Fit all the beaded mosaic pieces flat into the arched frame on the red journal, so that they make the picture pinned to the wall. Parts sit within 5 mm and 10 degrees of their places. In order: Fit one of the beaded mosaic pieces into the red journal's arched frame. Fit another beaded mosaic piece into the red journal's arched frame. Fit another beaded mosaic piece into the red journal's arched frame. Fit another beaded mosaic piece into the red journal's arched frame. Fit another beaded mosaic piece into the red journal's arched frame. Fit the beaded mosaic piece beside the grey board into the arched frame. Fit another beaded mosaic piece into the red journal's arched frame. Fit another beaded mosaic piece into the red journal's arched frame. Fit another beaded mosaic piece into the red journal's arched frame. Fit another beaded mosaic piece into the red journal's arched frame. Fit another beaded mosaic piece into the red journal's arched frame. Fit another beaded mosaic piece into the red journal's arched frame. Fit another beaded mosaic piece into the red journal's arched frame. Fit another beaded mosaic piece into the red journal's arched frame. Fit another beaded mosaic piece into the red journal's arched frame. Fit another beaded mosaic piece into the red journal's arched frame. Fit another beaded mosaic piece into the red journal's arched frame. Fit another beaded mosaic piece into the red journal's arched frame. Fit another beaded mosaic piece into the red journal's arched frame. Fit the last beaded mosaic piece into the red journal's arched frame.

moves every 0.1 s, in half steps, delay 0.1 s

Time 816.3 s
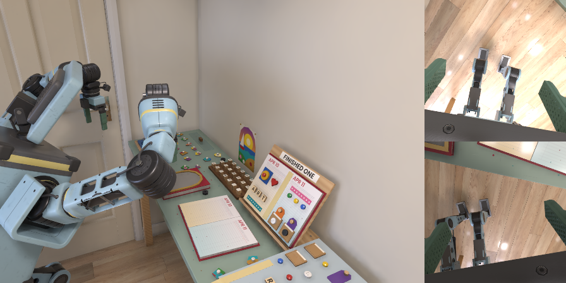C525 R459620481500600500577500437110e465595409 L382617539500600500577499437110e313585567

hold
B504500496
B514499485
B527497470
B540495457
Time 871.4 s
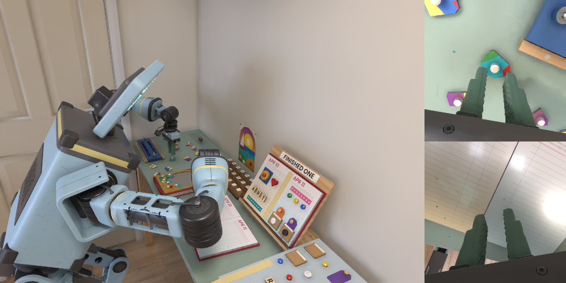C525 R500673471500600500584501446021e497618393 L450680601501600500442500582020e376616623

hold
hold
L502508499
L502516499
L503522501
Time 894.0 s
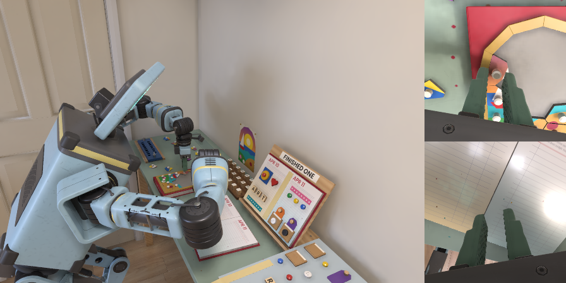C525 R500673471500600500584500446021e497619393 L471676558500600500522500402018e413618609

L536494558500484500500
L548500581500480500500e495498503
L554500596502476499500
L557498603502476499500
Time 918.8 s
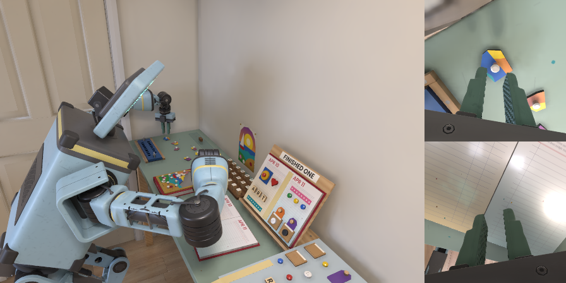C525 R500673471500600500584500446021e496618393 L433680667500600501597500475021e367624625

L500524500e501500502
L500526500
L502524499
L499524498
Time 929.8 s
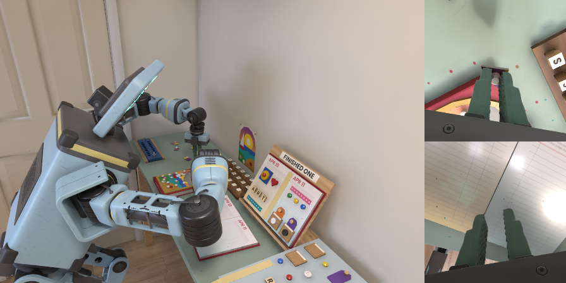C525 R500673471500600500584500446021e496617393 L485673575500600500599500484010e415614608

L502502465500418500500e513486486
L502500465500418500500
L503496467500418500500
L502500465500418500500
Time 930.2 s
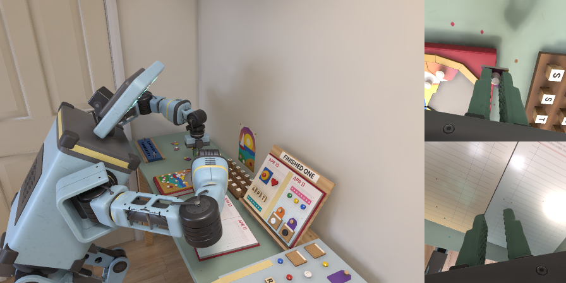C525 R500673471500600500584500446021e496618393 L485673567500600500589500545010e418612605

L502500465500418500500
L502500465500418500500
L503500467500418500500e512486484
L502500465498418501500e515482481
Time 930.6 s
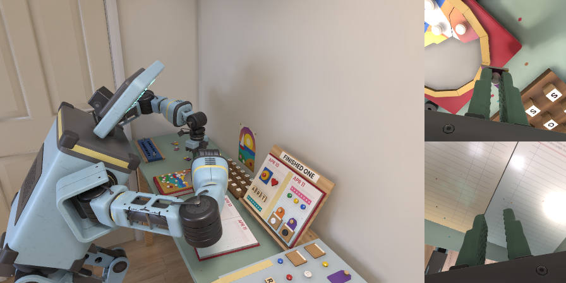C525 R500673471500600500584500446021e496618393 L486673560500600500553500585010e420610602

L502500465498418501500e515484481
L502500465500418500500e515486481
L502500465500418500500e515484478
L503500467500418500500
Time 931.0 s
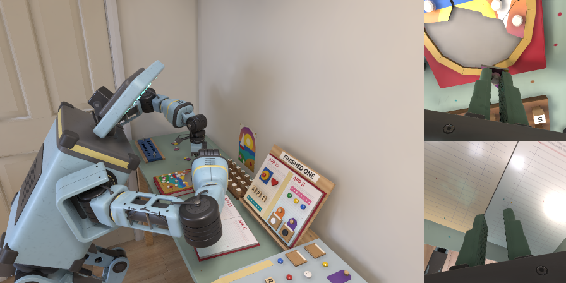C525 R500673471500600500584500446021e496618393 L486673551501600499485501599010e424606597

L502500470500422500500
L501502472500430500500
L501510481500446500500
L501518488500464500500
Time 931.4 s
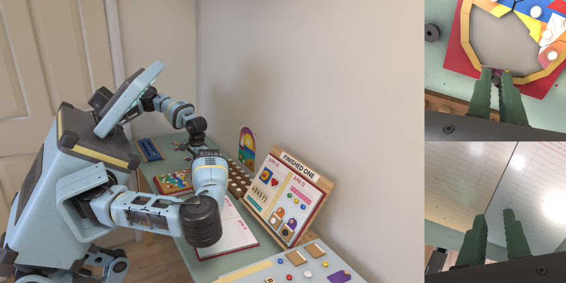C525 R500673471500600500584500446021e496618393 L486674546501600500438501579010e426604593

L502522495500482500500
L501520497500494500500
L500510500
hold
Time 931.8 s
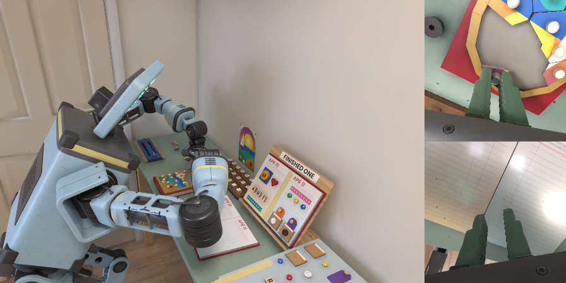C525 R500673471500600500584500446021e496618393 L487678545501600500432501573010e427605593

L500500500
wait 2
L502508499
L501514497
L499512498
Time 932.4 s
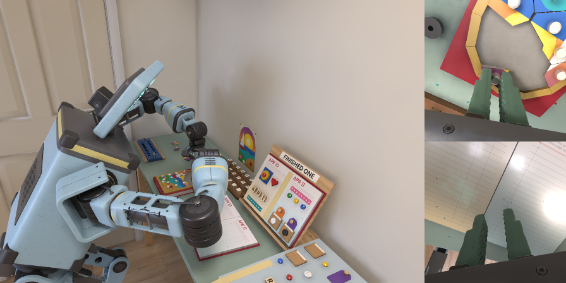C525 R500673471500600500584500446021e496618393 L487679545501600500432501573010e427605593

L500508500
L500508500
L500510500
L503508501
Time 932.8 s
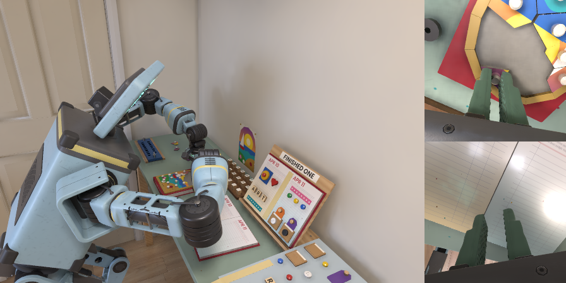C525 R500673471500600500584500446021e496618393 L487681545501600500432501573010e428607593

L504506500
hold
hold
hold
L500502500500498500507
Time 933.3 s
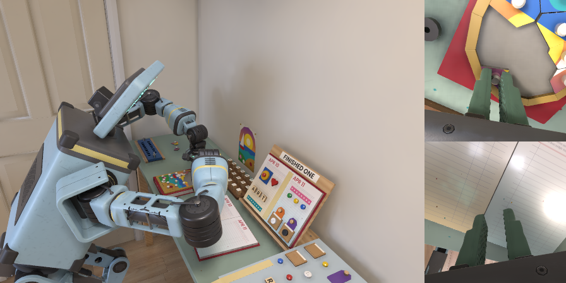C525 R500673471500600500584500446021e496618393 L487682545501600500432501573010e429607592

hold
hold
hold
L500494500
L500484500
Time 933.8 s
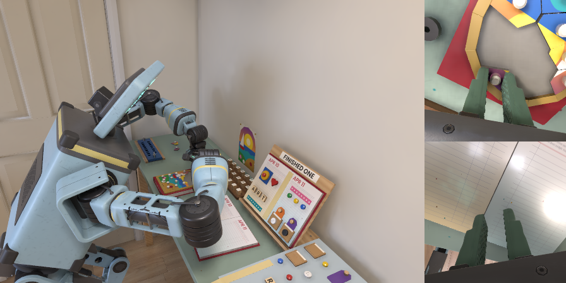C525 R500673471500600500584500446021e496618393 L487682545501600500431501573017e428607592

L499474503
L498466508e489476501
L493470522500500500503
L484484542
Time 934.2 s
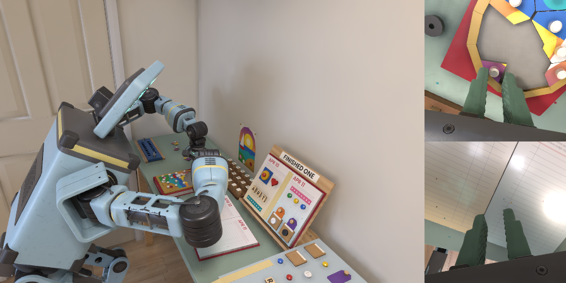C525 R500673471500600500584500446021e496618393 L487676546501600500431501573017e426603593

L475496568
L466500593
L459500610501498502500
L454500618
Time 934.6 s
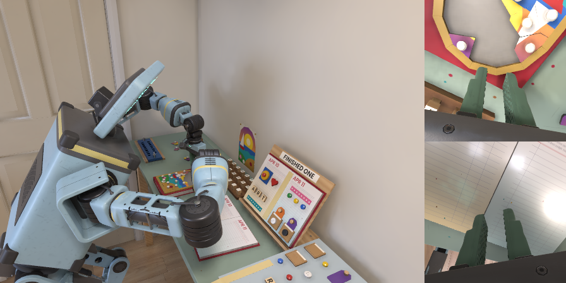C525 R500673471500600500584501446021e496618393 L482675560501600500431501573020e418604602

L453500620e419504552
L453500620
L455498619500498500500
L454500622
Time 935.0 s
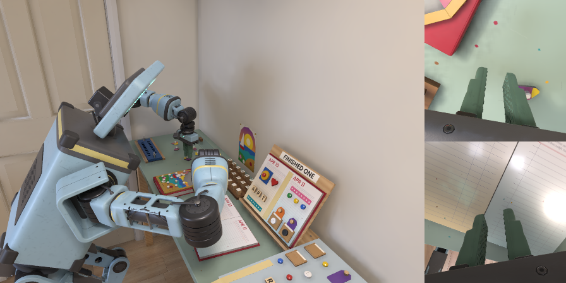C525 R500673471500600501584500446021e496618393 L470675589501600500430501572020e396607616

L454500622501498502500
L455500619e441516520
L456500621e445514516
L456500621502498499500e452512512
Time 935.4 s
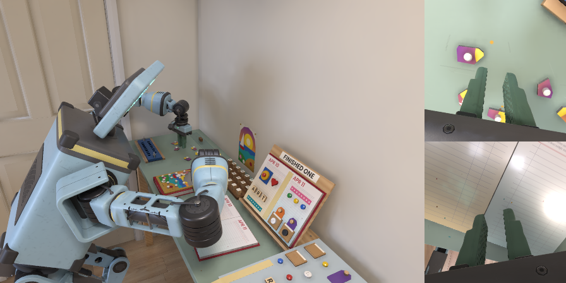C525 R500673471500600500584500446021e496618393 L460675616500600500430500571020e382611621

L454502618e462512509
L458500609
L466508593501498502500
L474518571
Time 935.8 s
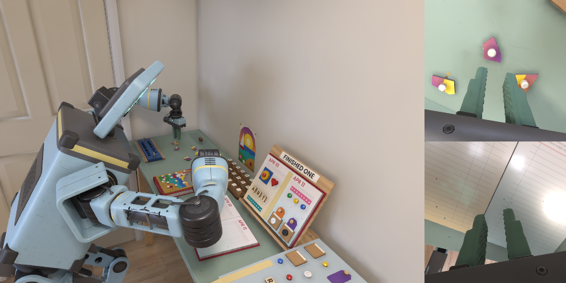C525 R500673471500600500584500446021e496618393 L451675642501600500429500570020e376614623

L483526545
L492522523
L498516508
hold
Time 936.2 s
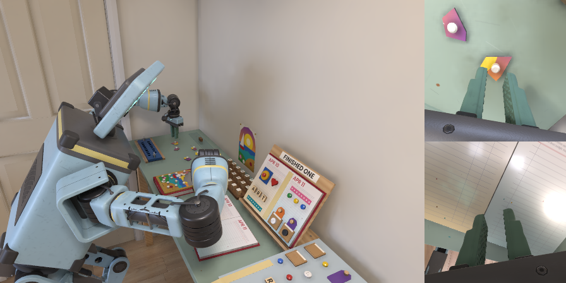C525 R500673471500600500584500446021e496618393 L448679650500600500428500570020e375616623

hold
hold
L502508499
L503516501
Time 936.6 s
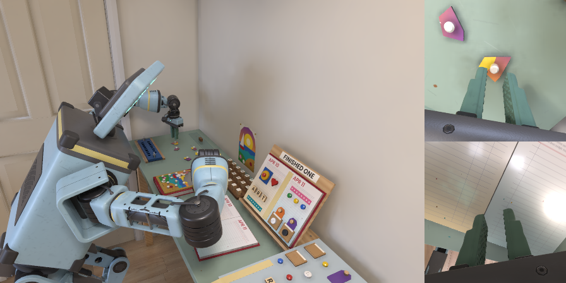C525 R500673471500600500584500446021e496618393 L448681650500600501428500570020e375617623

L503524501499500498500
L503526501
L501524502
L500522500
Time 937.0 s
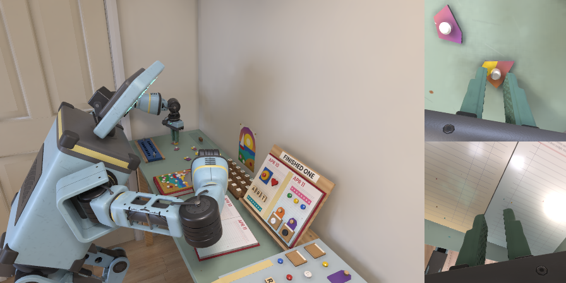C525 R500673471500600500584500446021e496618393 L448685651501600500429500570020e376618624

L500512500502500499500
L500504500
hold
L500500500500500500487
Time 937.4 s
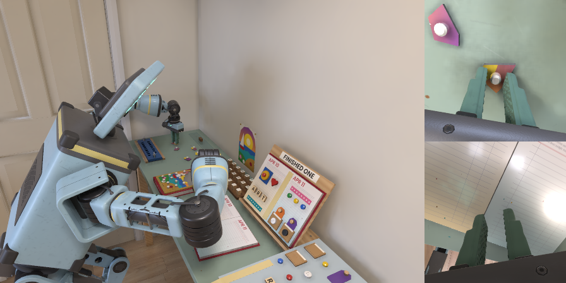C525 R500673471500600500584500446021e496618393 L448688651501600501428500570020e376620624

hold
hold
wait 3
L500490500
L502478499
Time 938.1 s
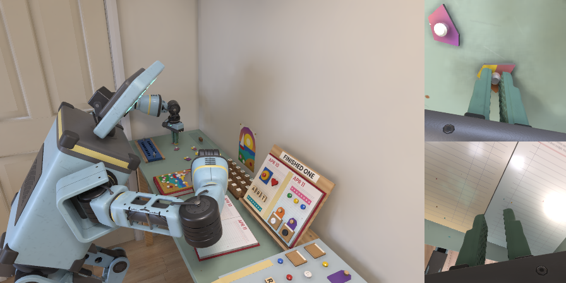C525 R500673471500600500584500446021e496618393 L448688651501600501428500570011e376620624

L502460495500504500500e499482498
L503444489500510500500e498472496
L507446471500524500500e499480498
L513456452500540500500e496484497
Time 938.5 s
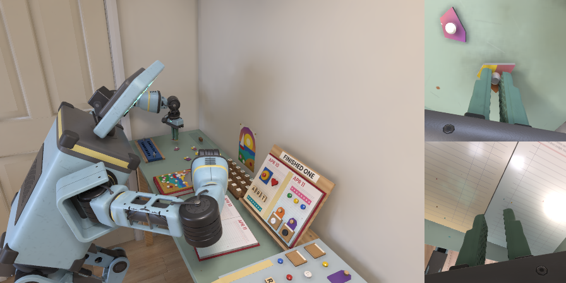C525 R500673471500600500584500446021e496618393 L449678649501600501433500574011e375615623

L519474429498558501500
L524488410498572501500
L528498396500576500500
L531500393500578500500
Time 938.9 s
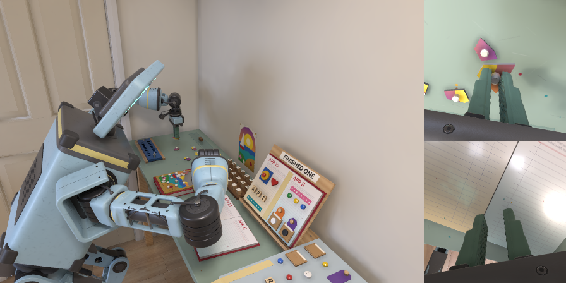C525 R500673471500600500584500446021e496618393 L452673635501600500467500594011e375613623

L530500391500580500500e532486492
L530500391498578501500e542484489
L530500391498578501500e550488487
L531502388498580501500e555490484
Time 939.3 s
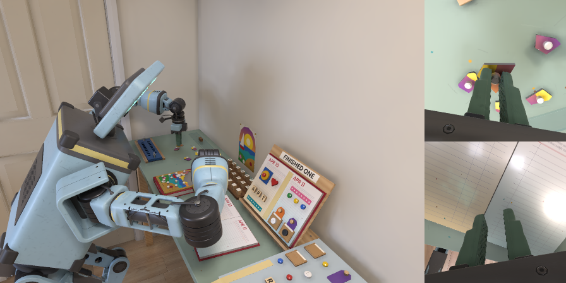C525 R500673471500600500584500446021e496618393 L460673607500600500533500594011e385610620

L532500390499578498500e556490481
L530500391499578498500e560490477
L530498391498578501500
L531500393498578501500
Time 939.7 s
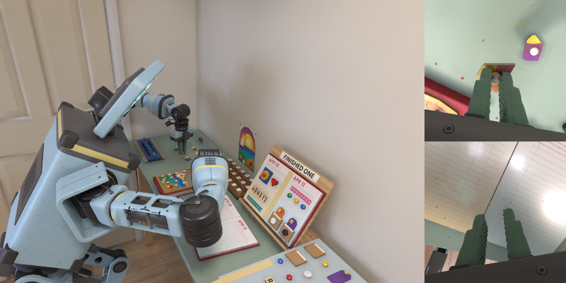C525 R500673471500600500584500446021e496618393 L466673586501600500577499564011e395608617

L531500393499578498500
L530500391499580498500e573494454
L530498391500578500500e575494446
L531498393498578501500e574500442
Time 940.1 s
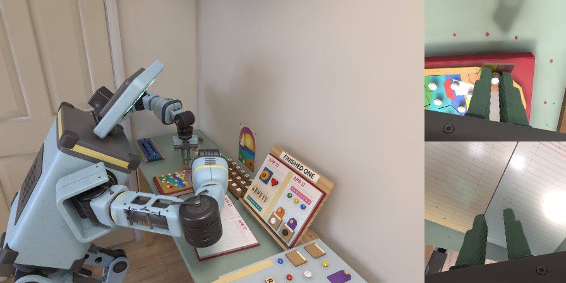C525 R500673471500600500584500446021e496618393 L473673562500600500600500509011e411608608

L528500403498574501500
L524502417499568498500
L517510439499552498500
L511518462500534500500
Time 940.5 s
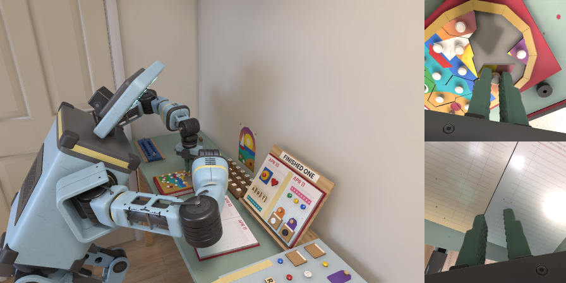C525 R500673471500600500584500446021e496618393 L479673540500600500589500454011e426608596

L506520481500518500500
L502518495
L500512500
hold
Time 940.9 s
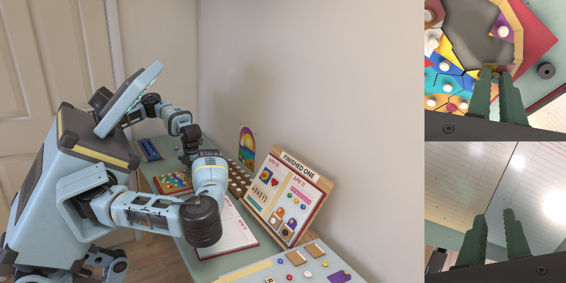C525 R500673471500600500584500446021e496618393 L480677534500600500580500440011e430611592

hold
hold
L499506503
L499514503
L501514502
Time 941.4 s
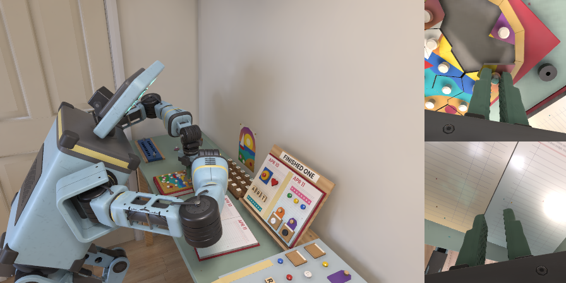C525 R500673471500600500584500446021e496618393 L480678534500600500580500440011e430612593

L500508500
L500508500
L500510500
L500508496
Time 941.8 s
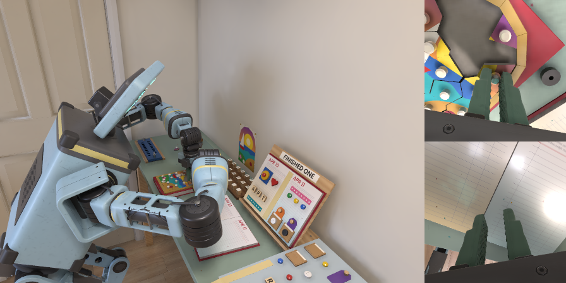C525 R500673471500600500584500446021e496618393 L480681535500600500580500440011e430613593

L500504491
L499502494
hold
hold
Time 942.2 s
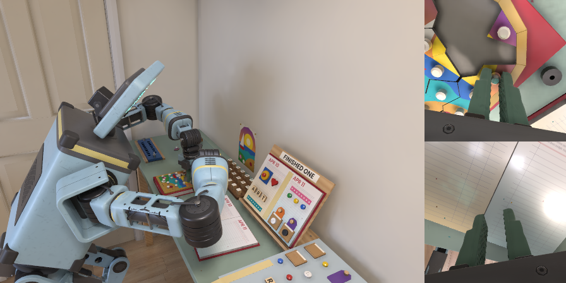C525 R500673471500600500584500446021e496618393 L480682534500600500580500440011e431614592

L500500500500500500510
L500500500500500500507
hold
hold
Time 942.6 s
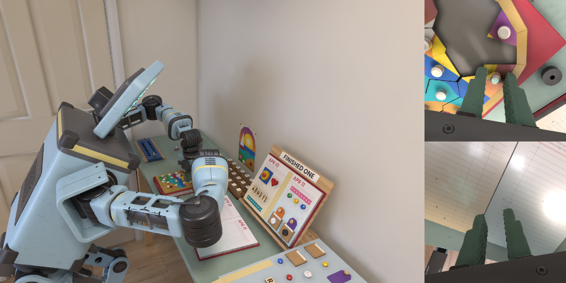C525 R500673471500600500584500446021e496618393 L480682534500600500580500440019e431614592

L500496500
L500486500
L500474504e494480501
L500466509
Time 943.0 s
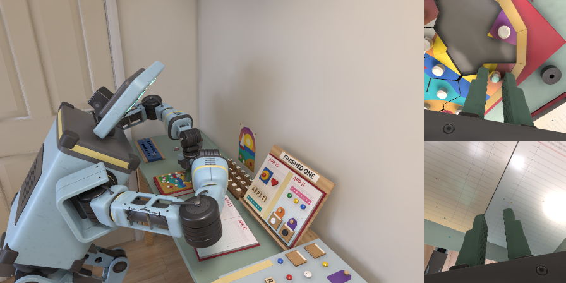C525 R500673471500600500584500446021e496618393 L480680534500600500580500440018e430612592

L499472523500498500503
L498486547
L498496576
L496500602
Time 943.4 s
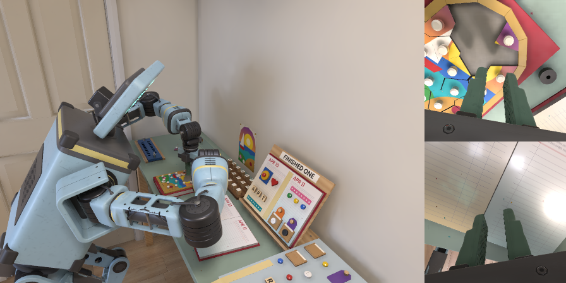C525 R500673471500600500584500446021e496618393 L480675539500600500580500441021e427610595

L495502618499498498500e438508558
L494502628e437504552
L496500632
L496500632
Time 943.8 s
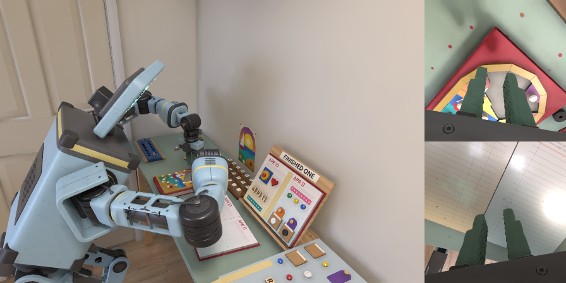C525 R500673471500600500584501446021e496618393 L479675568501600499581499441021e411613610

L494500633501498502500
L494502633
L495502630502498499500e465506519
L496500629
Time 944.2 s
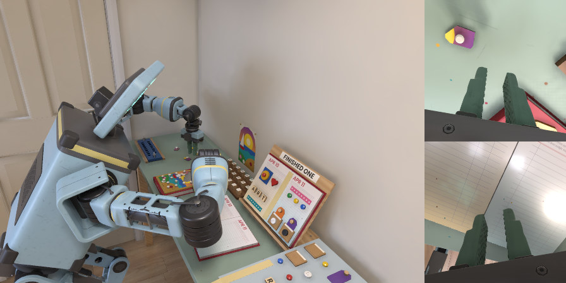C525 R500673471500600500584500446021e496618393 L478675594500600499581499442021e403616615

L497500626502498499500
L496502620500498500500
L496508602
L497520574
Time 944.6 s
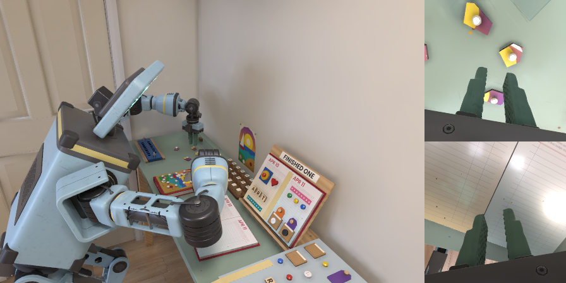C525 R500673471500600500584500446021e496618393 L477675622501600499582499443021e399618617

L500526547
L503522523
L502516508
hold
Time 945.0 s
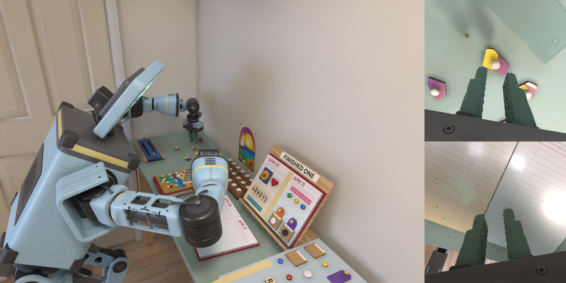C525 R500673471500600500584500446021e496618393 L476680634501600500582499443021e400621617

hold
hold
L500506500502498499500
L501514502
L501522502501500502500
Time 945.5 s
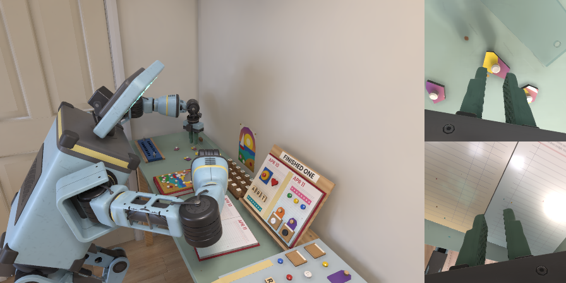C525 R500673471500600500584500446021e496618393 L476682634501600501583499444021e400622617

L502526499
L502524499
L500518500
L500512500
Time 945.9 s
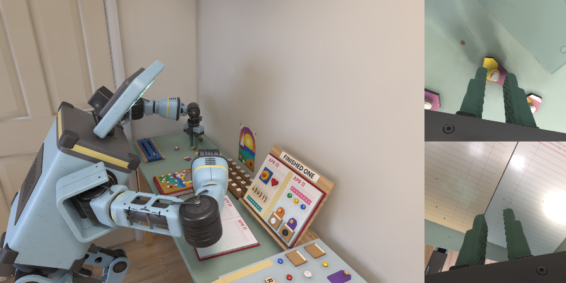C525 R500673471500600500584500446021e496618393 L477686634500600501582500443021e401624617

hold
hold
L500498500500500500487
hold
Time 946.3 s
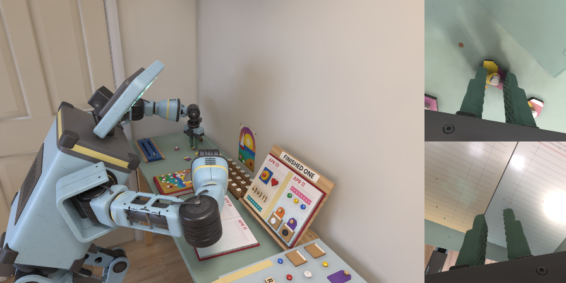C525 R500673471500600500584500446021e496618393 L477688634500600501582500443021e401624617

L500500500
hold
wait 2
L500490500
L499478498
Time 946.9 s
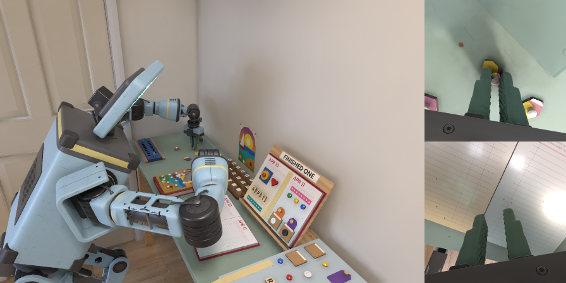C525 R500673471500600500584500446021e496618393 L477687634500600501582500443011e401624617

L500460496e497476499
L501446488500498500500e495468498
L503444467500494500500
L504456444500490500500
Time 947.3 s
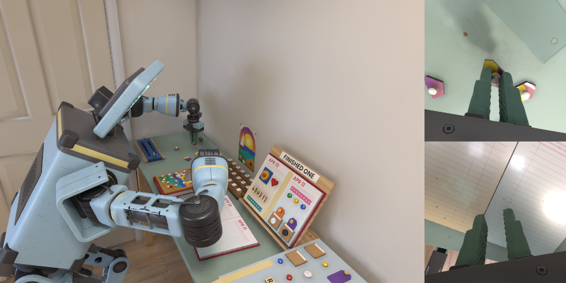C525 R500673471500600500584500446021e496618393 L477678632501600501583500444011e401620617

L505472416500488500500
L506488392500486500500
L508498380500484500500
L511502372500482500500e524482485
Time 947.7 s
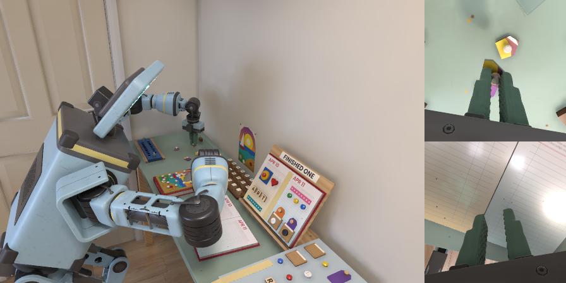C525 R500673471500600500584500446021e496618393 L478673612501600501588500453011e400616617

L509500368498482501500
L509500368498482501500
L510500370497482499500
L508500371500482500500e549484465
